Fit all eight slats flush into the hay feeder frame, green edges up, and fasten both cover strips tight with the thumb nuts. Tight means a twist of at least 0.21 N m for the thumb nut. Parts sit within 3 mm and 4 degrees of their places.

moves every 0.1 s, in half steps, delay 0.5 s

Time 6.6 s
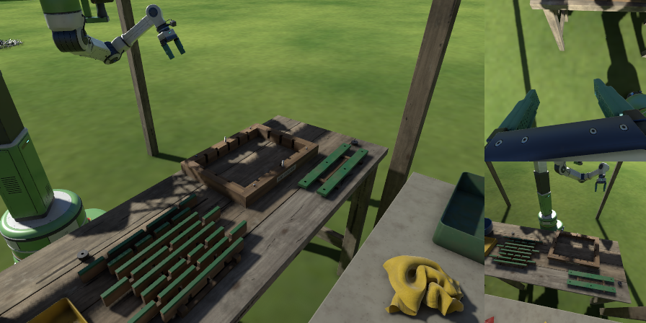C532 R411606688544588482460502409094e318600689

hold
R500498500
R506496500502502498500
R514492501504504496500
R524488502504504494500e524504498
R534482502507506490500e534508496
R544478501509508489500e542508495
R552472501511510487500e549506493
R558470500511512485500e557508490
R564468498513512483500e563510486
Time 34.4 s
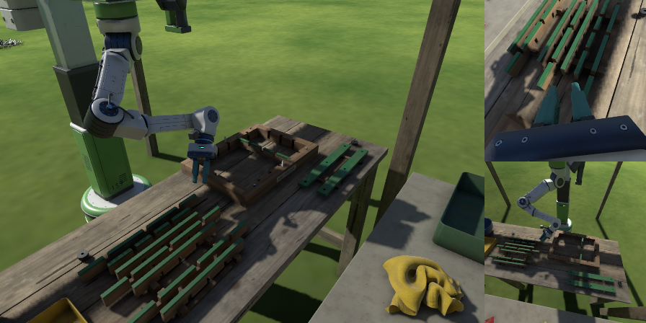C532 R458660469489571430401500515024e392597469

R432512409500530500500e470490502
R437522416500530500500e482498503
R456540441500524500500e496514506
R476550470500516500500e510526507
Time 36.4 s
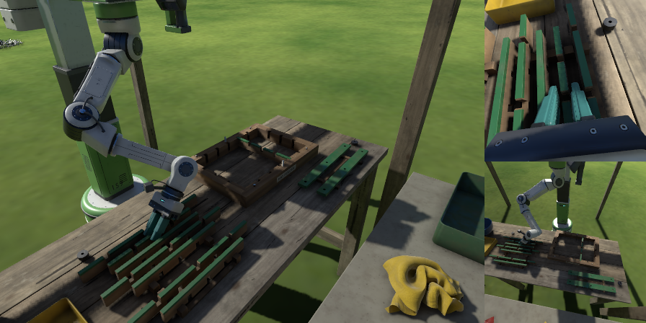C532 R426678426456571445422500562024e375601472

hold
hold
hold
R500470500
R502436502500498500500
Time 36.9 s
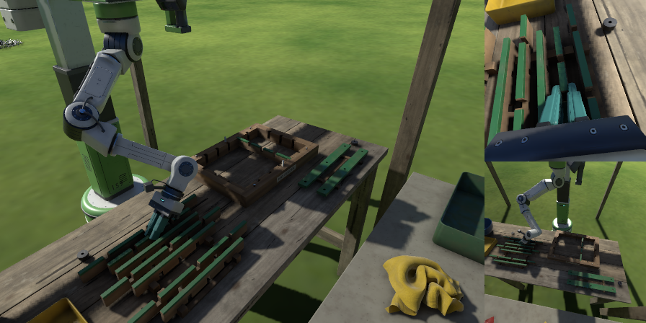C532 R426677426456571445422500562012e375601472

R507408511500488500500
R518404525500478500500e473440484
R537424551500468500500
R553452576502464500500
R564478590502462500500
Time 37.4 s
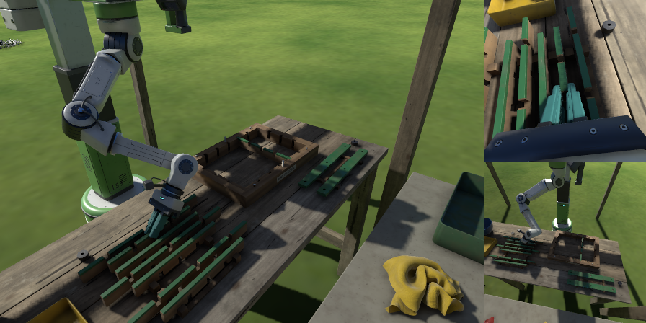C532 R426674426456571445422501562012e374600472

R566490595502462500500
R566498595500462500500
R568500597500462500500
R568500597502460500500
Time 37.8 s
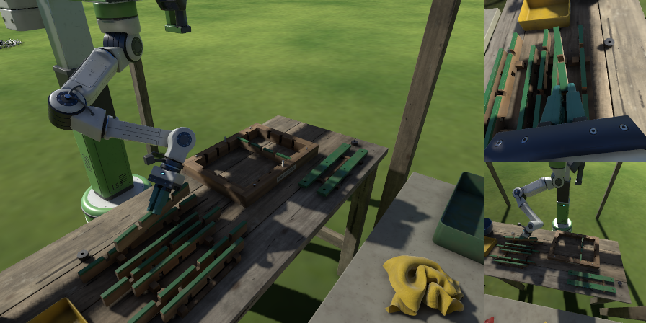C532 R432657434467571438412501547012e369589469

R566500597502460500500
R566500599502462500500
R568500599502462500500
R566500599500462500500
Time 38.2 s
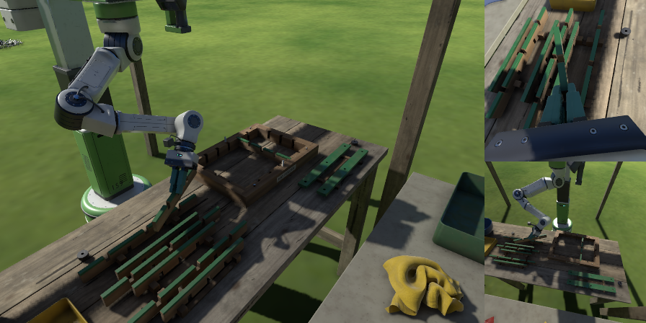C532 R445655453485572432402500521012e375589468

R566500599500462500500
R565500601502460500500
R565500601502460500500
R565500601502462500500
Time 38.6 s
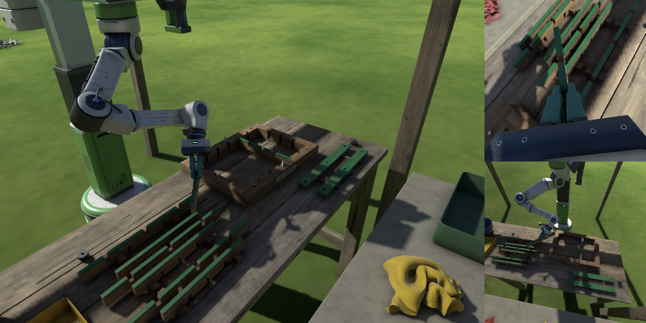C532 R460655474505572431400500493012e387592467

R567500601502462500500
R565500601502462500500e586498530
R563502600500460500500
R562512598500460500500
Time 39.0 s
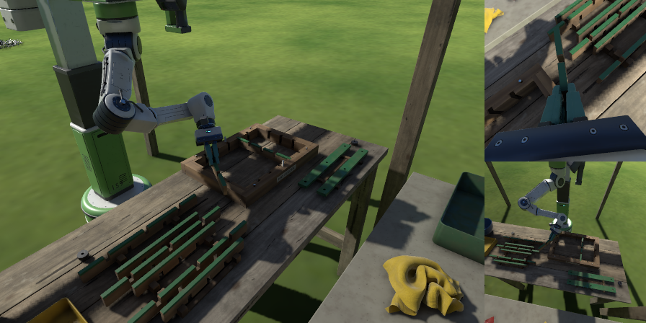C532 R475655497526573437407500462012e407595470

R556526590502464500500
R534538556502476500500
R513544523
R502530502
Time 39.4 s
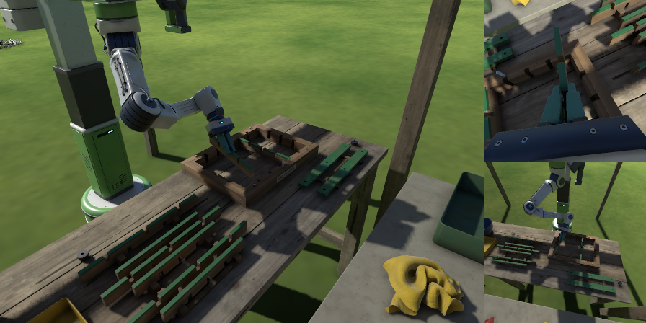C532 R487655516540573445419500441012e420595475

R500512498500500500500
R498500498
hold
hold
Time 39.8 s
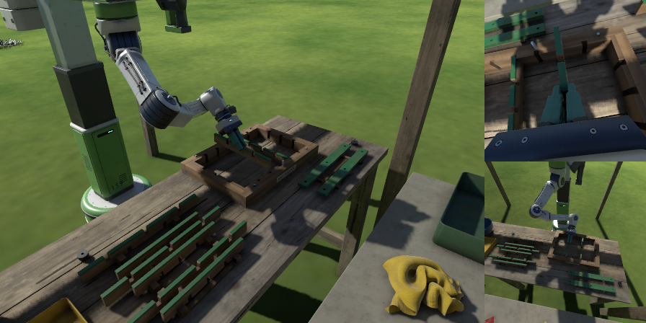C532 R497661531550574455434500425012e434597482

hold
R500504502
R500510502
R500514502
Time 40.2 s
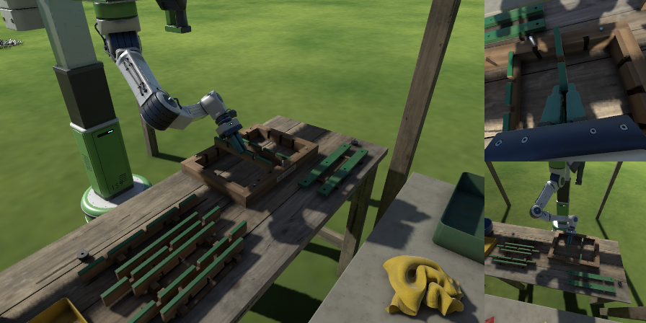C532 R497664531551574455434500425012e434598482

R500512500
R502508498
R504506498
R502510498
R500516500
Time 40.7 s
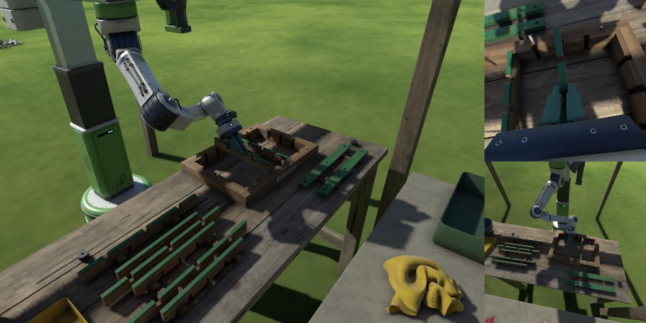C532 R497666531551574455434500425012e434599483

R498524500498500498500
R498528502496500496500
R498532502496500496500
R498528502498500496500
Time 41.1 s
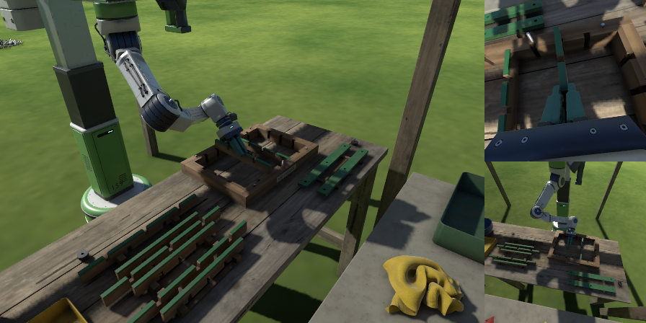C532 R497668531550574455434500425012e434600483

R498520500498500498500
R500512502
R500506500
hold
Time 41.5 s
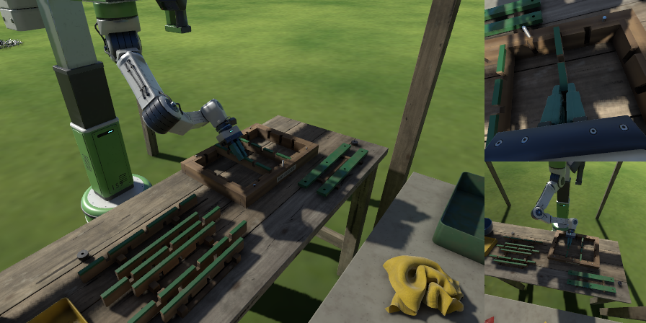C532 R497673531552572454434500425012e434602484

hold
R500502500500500500512
hold
hold
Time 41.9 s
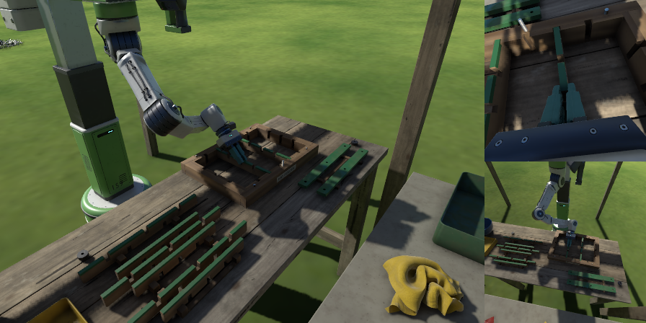C532 R497677531553571453434500425012e434605486

hold
hold
hold
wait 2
R496464498500504500500
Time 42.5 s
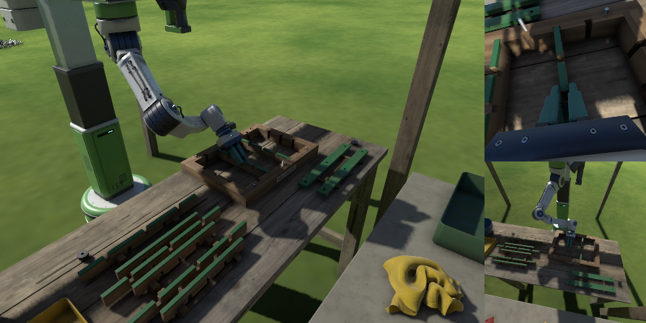C532 R497677531553571453434500425020e434605486

R493430491500510500500
R474418466500522500500
R454430439500534500500
R437452416500540500500
R430474407498540500500
R426490403498540500500
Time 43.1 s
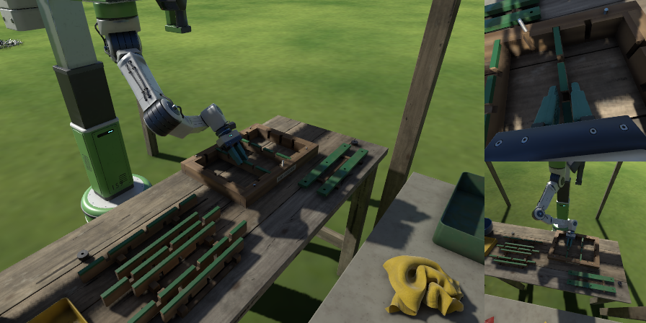C532 R497675531552571453433500426024e434605486

R426498403500540500500
R424500403500540500500
R424500403498538502500
R424500403498538502500
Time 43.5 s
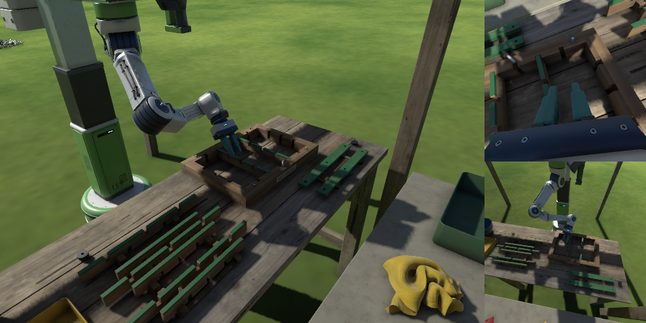C532 R488661520542571443419501441024e425601479

R424500405500540500500
R424498405500540500500
R426498407500540500500
R426498407500538500500
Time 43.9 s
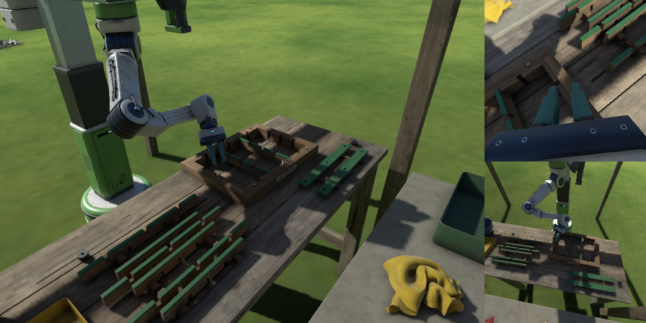C532 R473659499524571434406501467024e408600473

R424500407500538500500
R424500407500540500500
R426498407498540500500e446482502
R426498409498538500500
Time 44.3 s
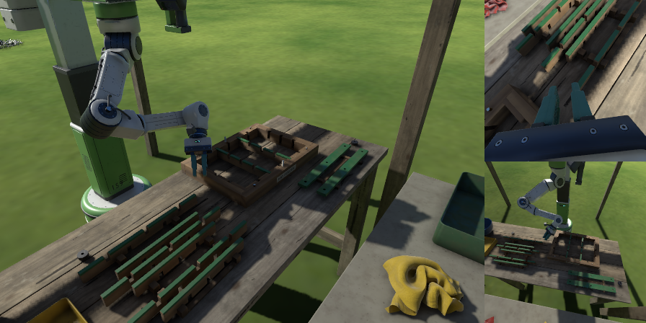C532 R457660479504571430400500494024e389598470

R426502409500538500500
R428512411500538500500
R431524417500538502500
R450540443500530500500
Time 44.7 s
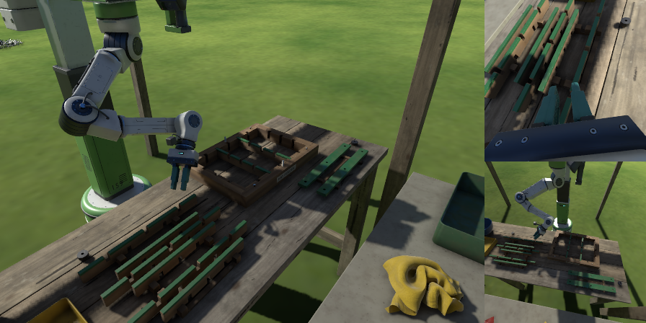C532 R441660460484571431403500522024e374595470

R472548470500520500500
R491534489500510500500
R498512498
hold
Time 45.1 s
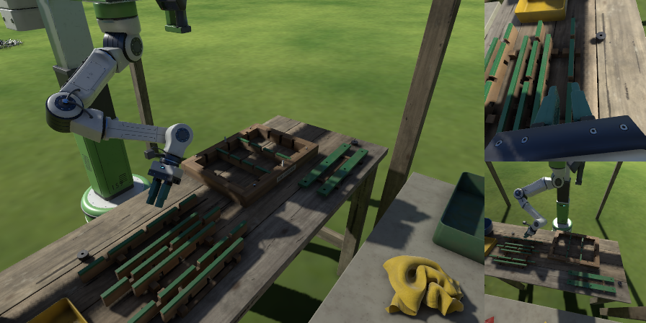C532 R426661440466571438413500549024e365593471

hold
hold
R502518500
R502538500
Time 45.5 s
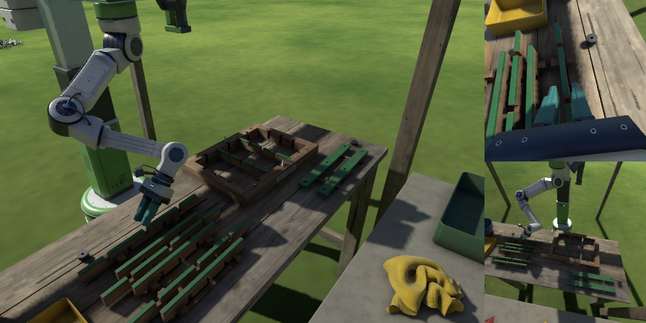C532 R418669432456571445422500562024e365597473

R502544500
R500534500
R500520500
hold
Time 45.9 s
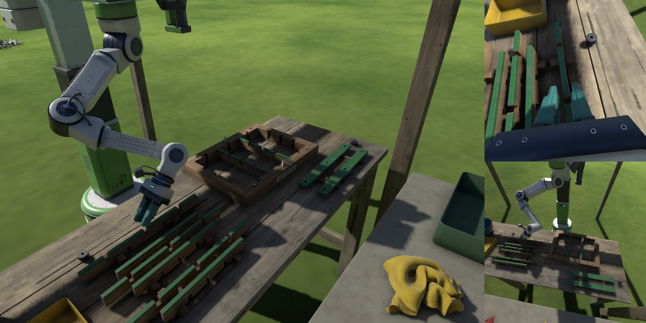C532 R418669432456571445422500562024e365598473

hold
R500498500500500500476
hold
hold
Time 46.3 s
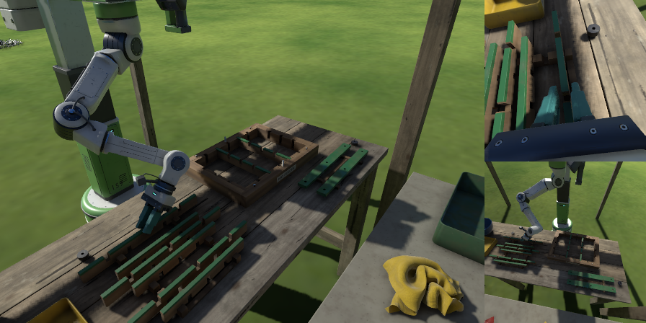C532 R419677432456571445422500562024e367601474

hold
hold
hold
hold
hold
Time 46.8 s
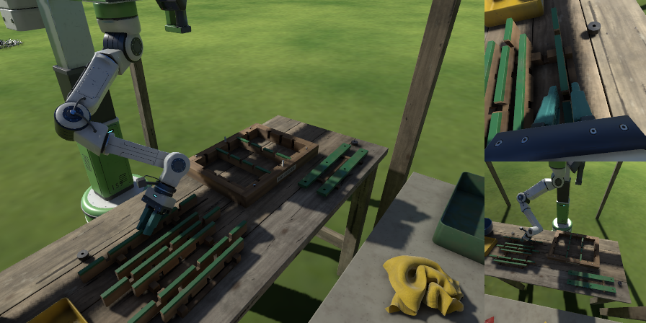C532 R419678432456571445422500562022e367602474

R500470500
R500438502
R507412509
R519408521e499462486
R543422543e528458478
R562446562500502500500e562452470
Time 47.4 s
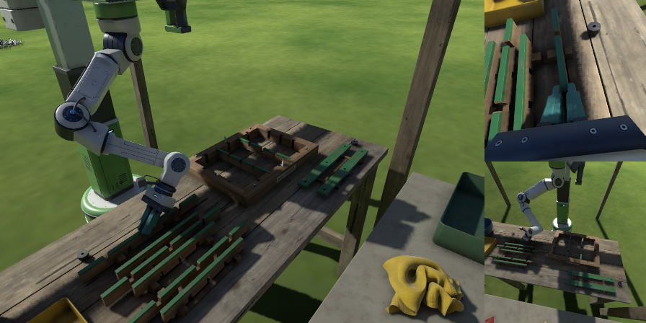C532 R419677432456571445422500562012e367602474

R575474575e590448468
R579488577e606446473
R579496579e616444480
R579498579e621448490
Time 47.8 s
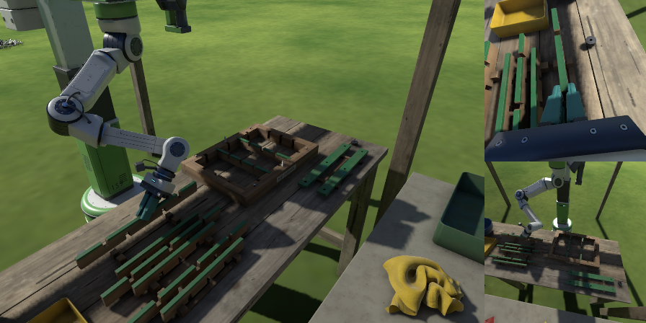C532 R421662434456571445422500562012e365595472

R579500579502502498500e622446500
R579500581e629446513
R579498581e635446525
R579498579500502500500e626458534
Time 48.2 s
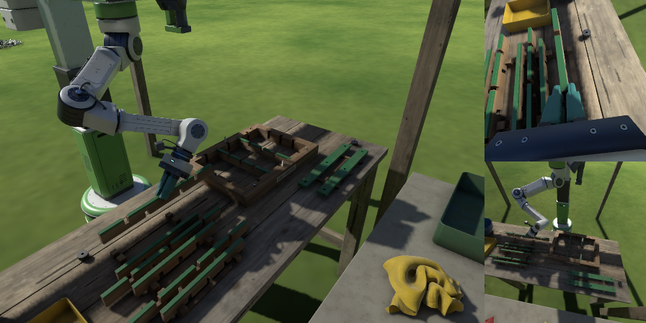C532 R437655450456571445422500563012e387582465

R579498579e619468544
R579500579e603486547
R579498579502500498500e593502550
R577500579e592494558
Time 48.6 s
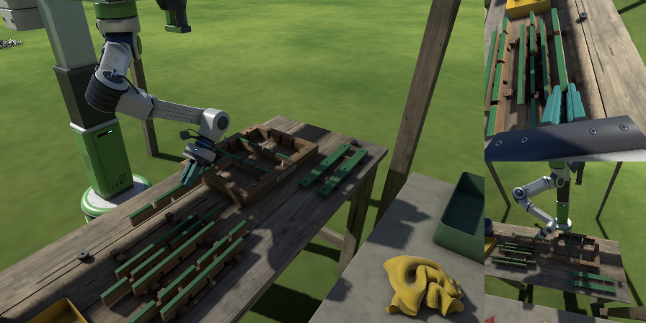C532 R451655465456571446423500564012e407574466

R577498579e590492564
R579498579500502500500e578508563
R577500579e572516567
R577498579e577500579
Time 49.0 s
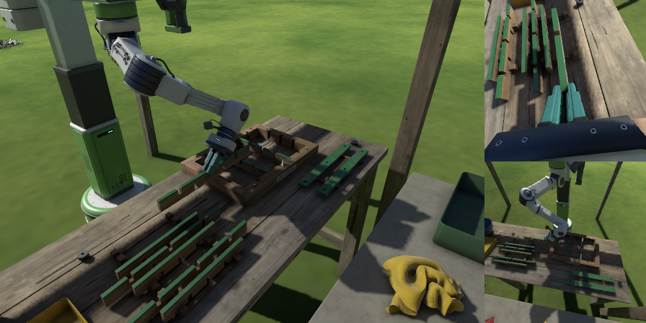C532 R468655481455571446423500564012e432567474

R579498579500500498500e571494583
R579500579502500498500e565512584
R579500579e556522586
R577504579e550524592
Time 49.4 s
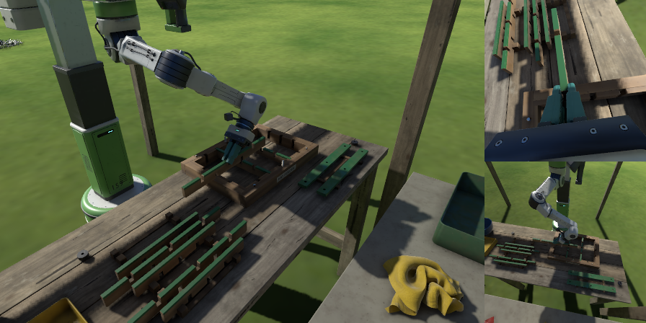C532 R484655498455572447424500565012e451567487

R573512575500500498500
R566524568500502498500
R539540543
R515544515
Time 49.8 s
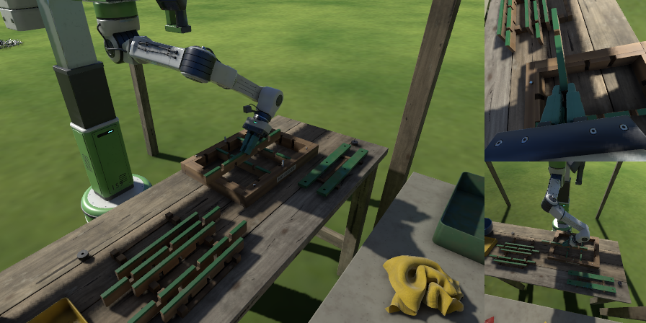C532 R503655516454572448425500566012e468570508

R502530498
hold
hold
hold
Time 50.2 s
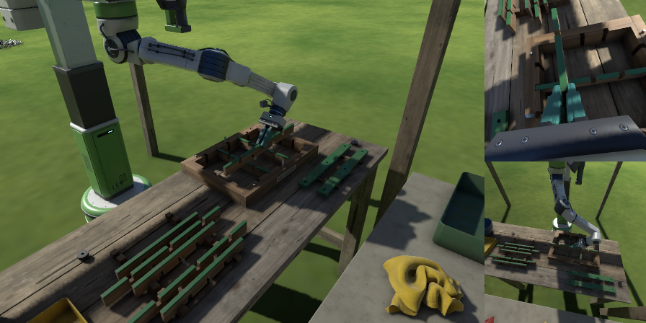C532 R516658530454573449425500567012e475576524

hold
hold
R498504498
R500510498
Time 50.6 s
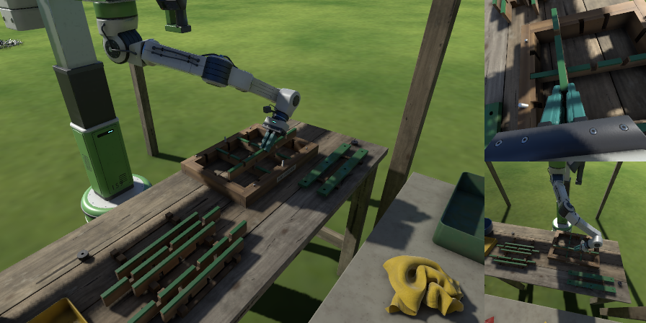C532 R518664532454573449425500567012e476582529

R500514500
R500514500
R496510498
R496506496
R498508498
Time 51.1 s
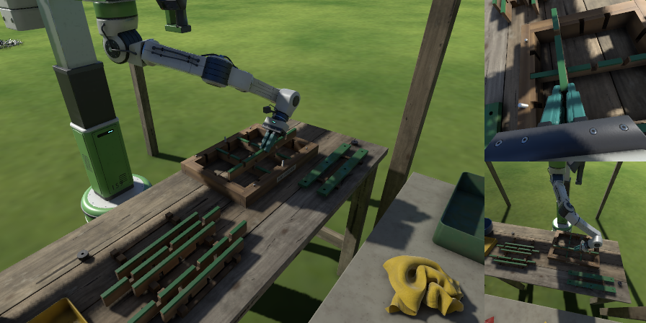C532 R518665532454573449425500566012e476582528

R500516500e501506510
R500524502498500502500e501512520
R500530502
R502532502498500502500
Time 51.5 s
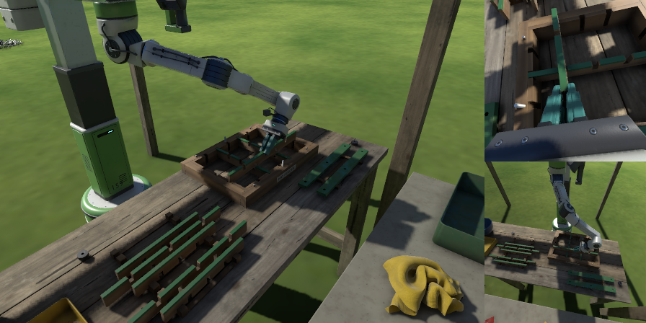C532 R518667531454573449425500566012e476584529

R500530500498500502500
R500522502498500502500
R500512502
hold
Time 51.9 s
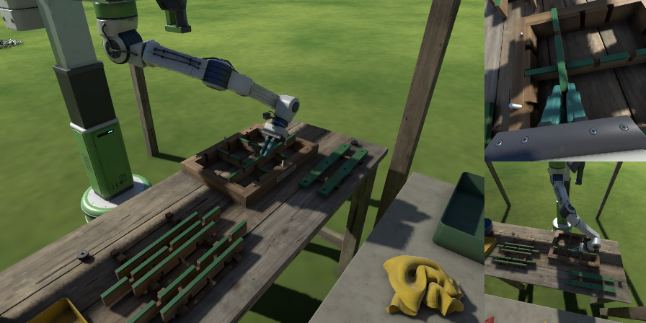C532 R518671531454572448425500567012e476586531

R500502500
hold
hold
R500502500500500498512
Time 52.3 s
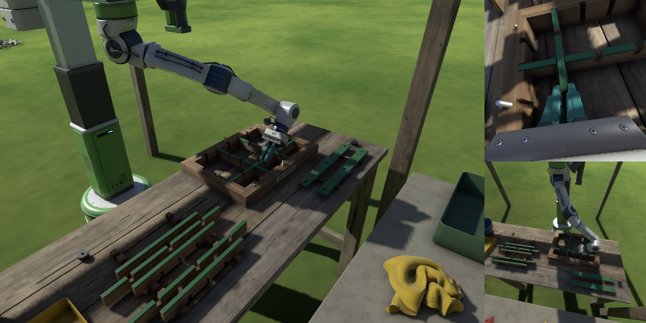C532 R518677531453570447425500567012e476591537

hold
hold
hold
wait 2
R500500500
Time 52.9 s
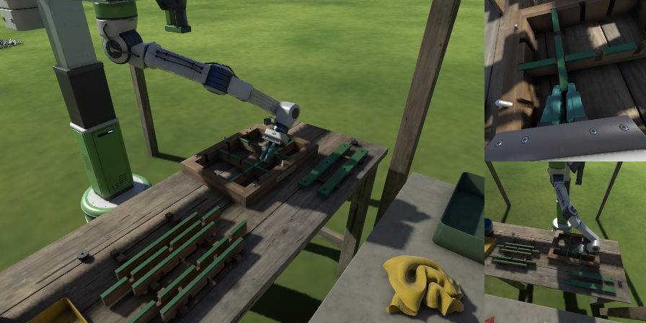C532 R518677532453570447425500567012e476592537

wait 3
R498466500
R494432494
R482418469500498500500e499430426
R464428445e486428409
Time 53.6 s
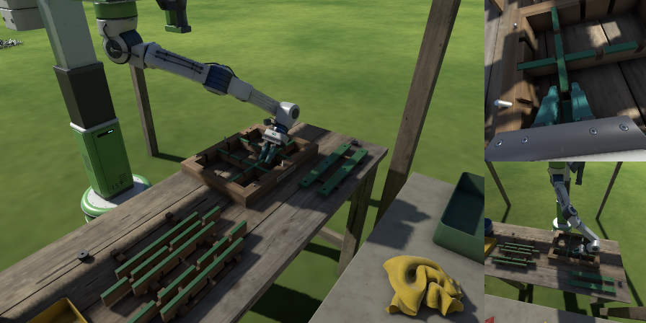C532 R518677531453571447425501567024e475592537

R449448422e473442400
R442472410e457458399
R438490406500500502500e456472411
R438496406e448476414
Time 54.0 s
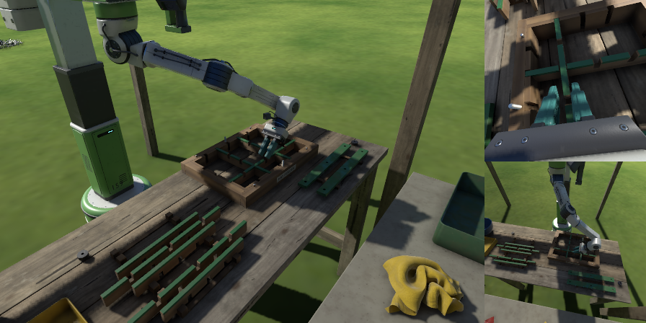C532 R516667529454571447425501566024e475583528

R438498406e445480420
R438498406500498500500e445480426
R438500406e442478432
R438500406e442480438
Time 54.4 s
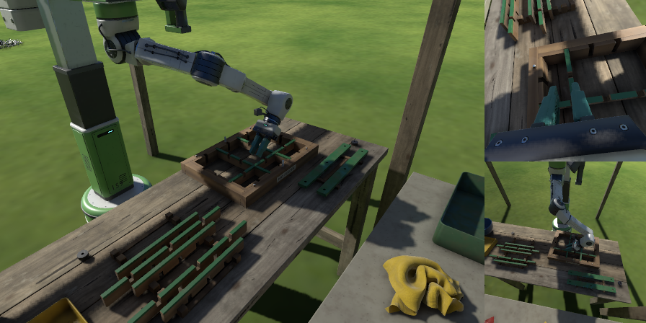C532 R507660514454571446425501566024e470575512

R438498406e438476442
R438498406e441478448
R438500406500498502500
R438498404
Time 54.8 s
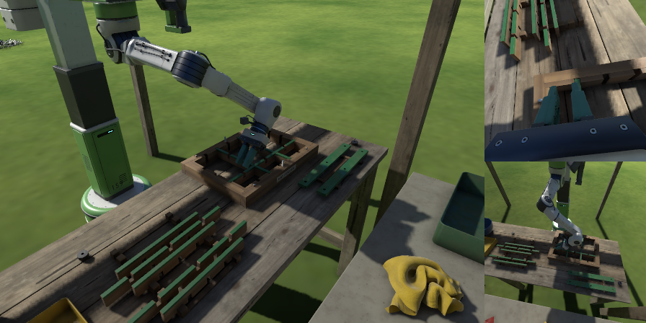C532 R494660494454571446424500565024e459570495

R438498406
R438500406
R440500406
R438498406498498500500
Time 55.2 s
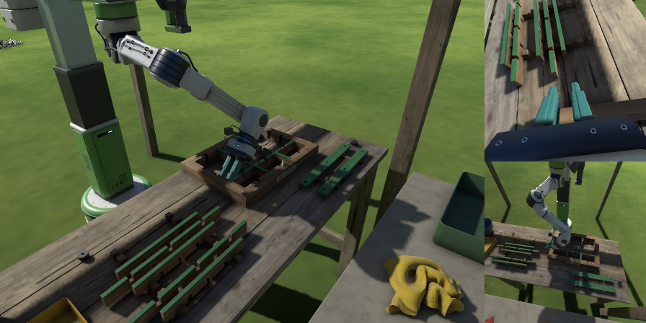C532 R481660475454571446424500565024e446565483

R438498406
R438500406
R438500406500498500500
R438502406
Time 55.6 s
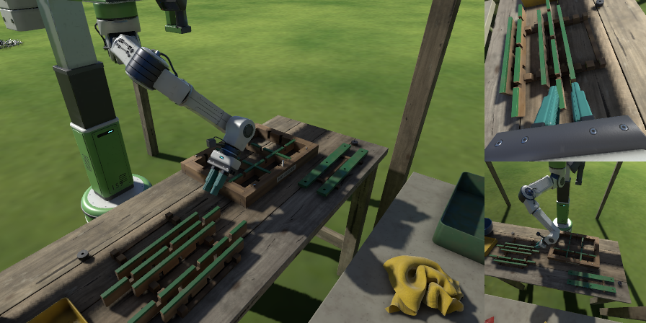C532 R468660455454570446423499564024e432563474

R438512408
R444524414
R460540441e400632493
R478548468e408652502
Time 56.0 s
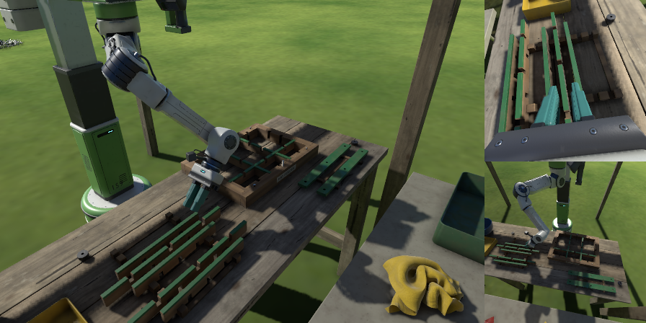C532 R453660433455570445422500563024e415561467

R485538487
hold
R502500500498498500500
hold
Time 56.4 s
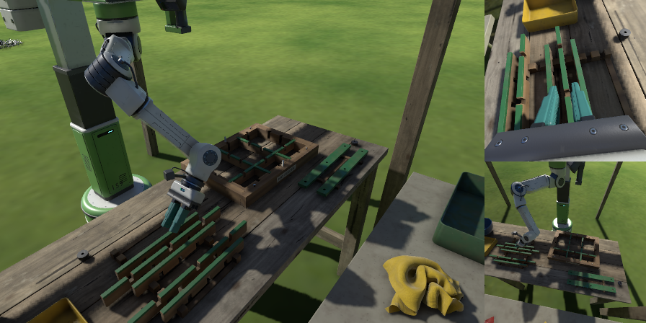C532 R443663417455570444422500562024e408564465

hold
R500518500
R500536500
R500542502e505540510
